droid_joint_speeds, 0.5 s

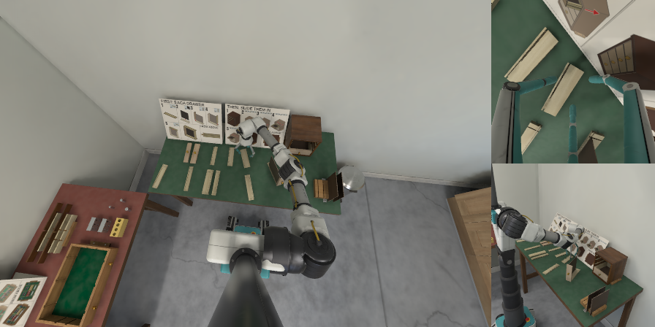R joints 60 0 -62 43 -130 84 -72, 620 69 40, 0 0 -100, 34 -94 0, 76, tips 0 -45 200, 38 22 200, -38 22 199. Torso joints 479. Base. Camera 38 5 1180, 39 5 -92, 12 -99 0

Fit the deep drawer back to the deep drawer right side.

[-0.03, -0.06, -0.01, -0.14, -0.03, -0.10, -0.03, 0.68, 0.000, 0.021, -0.004, -0.024, -0.014, -0.004, 0.026, -0.014, -0.004, 0.000, 0.000, 0.000, 0.001]
